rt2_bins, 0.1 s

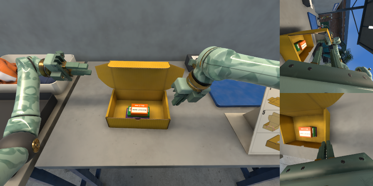R 466 -142 135, 17 27 -95, 20 -95 -23, 4. L 542 200 235, -3 -100 -3, -34 -2 94, 27. Base. Head 0 46. Camera 147 0 515, 70 0 -72, 0 -100 0

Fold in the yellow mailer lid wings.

0 134 123 136 131 118 152 223 130 130 128 140 108 118 185 128 128 128 128 128
